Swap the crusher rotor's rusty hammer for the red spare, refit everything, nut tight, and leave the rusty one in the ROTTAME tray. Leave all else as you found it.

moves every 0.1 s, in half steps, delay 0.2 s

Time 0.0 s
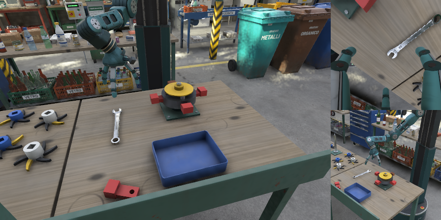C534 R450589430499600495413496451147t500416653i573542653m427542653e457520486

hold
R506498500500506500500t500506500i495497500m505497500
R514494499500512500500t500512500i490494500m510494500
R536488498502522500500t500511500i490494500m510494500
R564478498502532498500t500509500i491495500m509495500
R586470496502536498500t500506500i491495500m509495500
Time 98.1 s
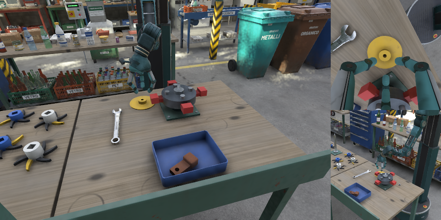C534 R473600441501600500581499559049t500467653i529517653m471517652e481564513

hold
hold
R500510500
R500522500
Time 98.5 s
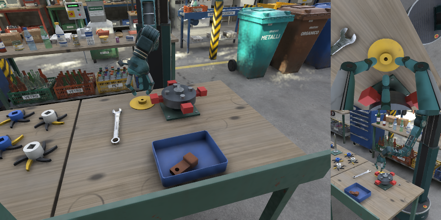C534 R471602441500600500581500559049t500467653i529517653m471517652e481564514

R500534502500502502500
R500540500
R500540500
R500534500
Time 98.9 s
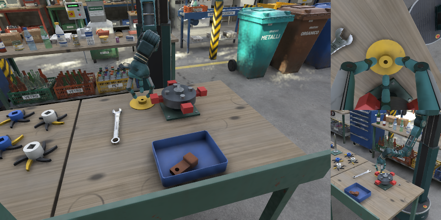C534 R471607441500600500581500558049t500467653i529517653m471517652e481565515

R500524500
R500514500
R500506502
hold
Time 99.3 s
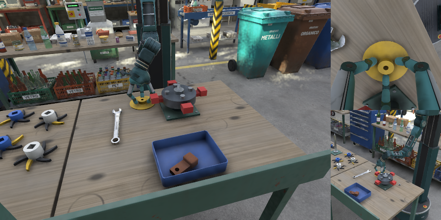C534 R471614441500600500582500558049t500467653i529517653m471517652e481565517

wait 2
Rt500505500i495497500m504498500
hold
Rt500505500i495497500m504498500
Rt500505500i495497500m504498500
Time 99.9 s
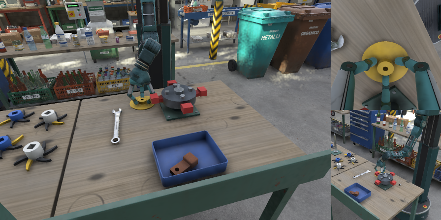C534 R471614441500600500582500558047t500468653i528516653m472516652e481565517

Rt500505500i495497500m504498500
Rt500500499i495497500m504498500
Rt500502499i499499499m501499499
Rt500513495i486492493m514492493
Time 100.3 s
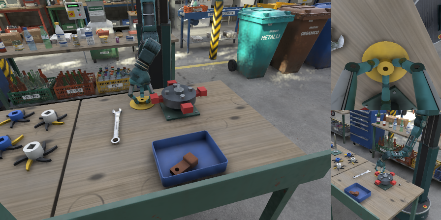C534 R471614441500600500582500558036t500473653i522513653m476514653e481565517

Rt500524490i474485484m527485485
Rt500530484i466480475m534480476
Rm533481478
Rt500528485
hold
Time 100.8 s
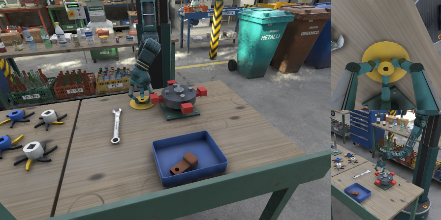C534 R471615441500600500582500558031t500476652i520512652m479512651e481565517

Rt500522489i472484482m527485484
Rt500519491i475485485m524486487
hold
hold
R500498498
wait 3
R500486500
R502470500
R504440500500498500500t500521490i473484483m526486485
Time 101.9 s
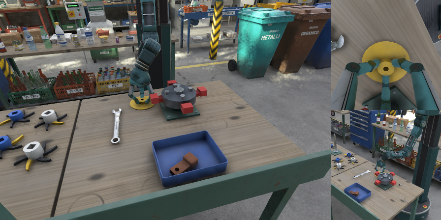C534 R471614441500600500582500558031t500476652i520512652m478512652e481565517

R508410497500494500500t500524488i470483480m529484482
R518396493500492500500t500526486i467481477m532482479
R531396490500492500500t500527486i466480476m533481478
R545402485500490500500
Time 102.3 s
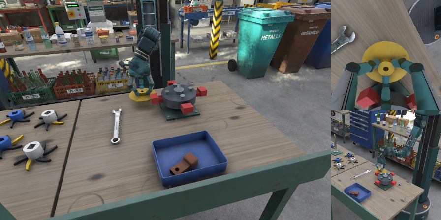C534 R473600441500600500580500560031t500476652i520512652m478512652e481564515

R557410480500488500500
R568422475500486500500
R578432473500484500500
R586448472500482500500
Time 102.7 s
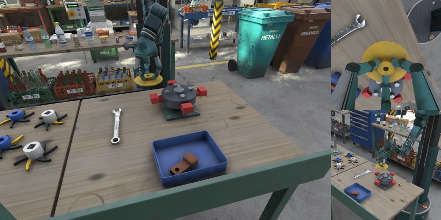C534 R483580437499600500575501566031t500476652i520512652m479512652e486559505

R592464470500480500500
R596488467500480498500
R590512468500480498500
R561530480500484500500
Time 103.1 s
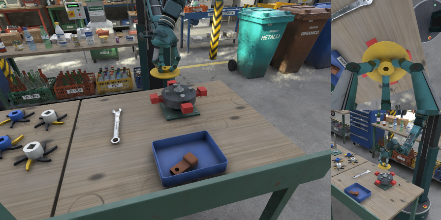C534 R503571430499600500565501576031t500476652i520512652m479512652e495550497

R531536490500490500500
R508524497498496498500
R500506500
hold
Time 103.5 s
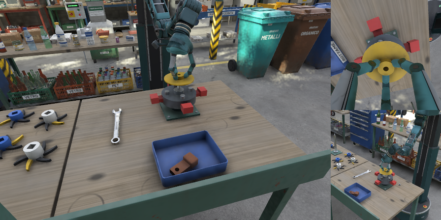C534 R514578426499600501557500582031t500476652i520512652m479512652e501547496

hold
R498502500
R498508500
R498512502
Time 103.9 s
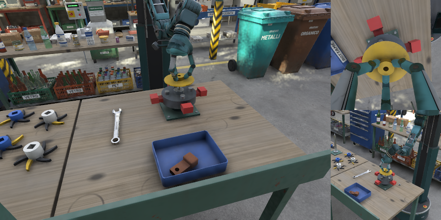C534 R514578426500600500557500582031t500476652i520512652m479512652e501548497

R500514502
R500514502
R500512500m533482478
R500508500m533482478
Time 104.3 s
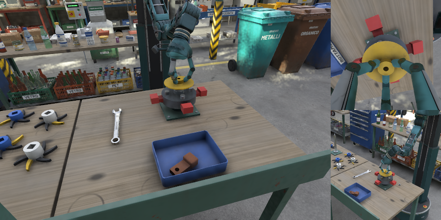C534 R514582426500600500557500582031t500476652i520512652m479512652e501549498

R500506500m533482478
Rm533482478
Ri466480475m533482478
R498496502500500500500m533482478
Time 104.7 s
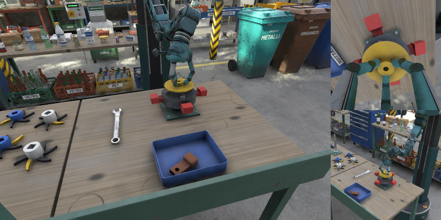C534 R514585426500600500557500582031t500476652i520512652m479512652e500549498

Rm533483478
Rm533483478
Rm533483478
R500498500m533483478
R500502500m533483478
R500508502m533483478
R500514502m533483478
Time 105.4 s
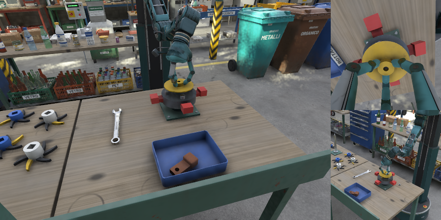C534 R514585426500600500557500582031t500476652i520512652m479512652e500550498

R500516502m533483478
R500512500m533483478
R500506500m534483478
R500500500500500500500m534483478
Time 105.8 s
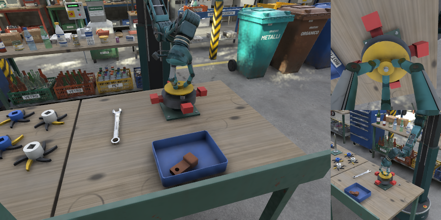C534 R514588426500600500557500582031t500476652i520512652m479512652e500550499

Rm534483478
Rm534483478
Ri466480475m534483478
R500500502t500514494i481489490m519491491
Rt500499500i499500500m501500500
Ri501500500m499500500
Rt500499500i501501500m499501500
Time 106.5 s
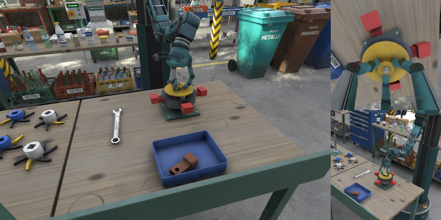C534 R514589426500600500557500582032t500476652i521512652m478512652e500550499

R500502500t500499500i501501500m499501500
Rt500498500i502501500m498501500
Rt500491500i508505500m493504500
Ri510506500m491505500
Ri510506500m491505500
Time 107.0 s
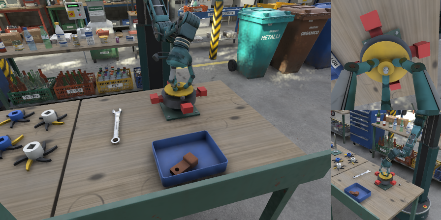C534 R514589426500600500557500582038t500472652i523513652m476514652e500550499

Ri508504500m493504500
R500496500m495503500
R500488500
R500478500i498499500m502499500
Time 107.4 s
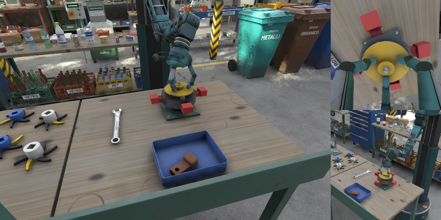C534 R514589426500600500557500582059t500464652i534520652m466520652e500550499

R500468500i496498500m504498500
R498466500
R500472500
R500482500
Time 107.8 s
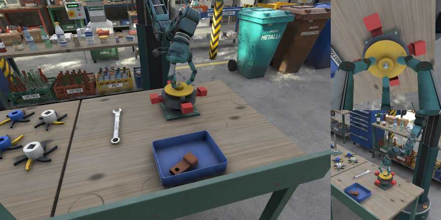C534 R514584426500600500557500582057t500464652i533519652m467519652e500550498

hold
hold
hold
hold
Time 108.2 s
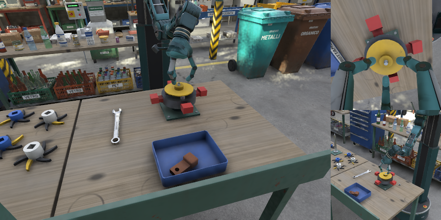C534 R514581426500600500557500582055t500464652i532518652m468518652e501548497

hold
R500502500
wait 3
R505486510500494500500t500505500i496497500m504498500
R516476523500486500500t500511500i491495500m509495500
R533484548500478500500t500512500i490494500m510494500
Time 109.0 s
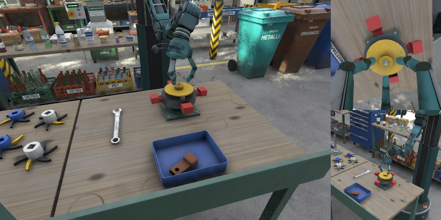C534 R514581426500600500557500582055t500464652i532518652m468518652e501548497

R549502569500472500500t500505500i495497500m508495500
R555522578500472500500t500503500i496498500m504498500
R553536577502474500500t500502499i498499499
R549552569502476500500t500508497i491495496m507496496
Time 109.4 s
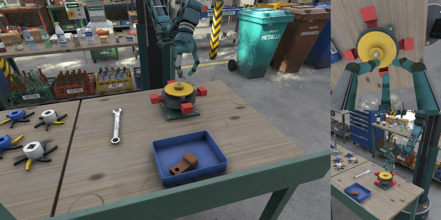C534 R520578436500600500544501590034t500476652i523513652m478513652e503553503

R542564561500476500500t500501500i499500500m501500500
R535576550500480498500t500504499i495497498m506496498
R527580538500484498500t500497502i502501502m498501502
R516570523502488500500i502501502
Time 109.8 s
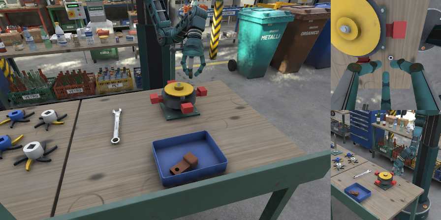C534 R531589451499600500526501597023t500481651i517510650m482510650e503561517

R507552510502492500500
R502526502
hold
hold
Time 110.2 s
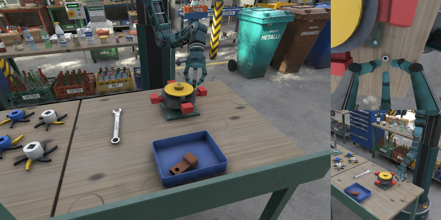C534 R535604457500600500516500599027t500478652i519511652m481511652e500565524

hold
hold
R500516498
R500532498
R500542500498498500500
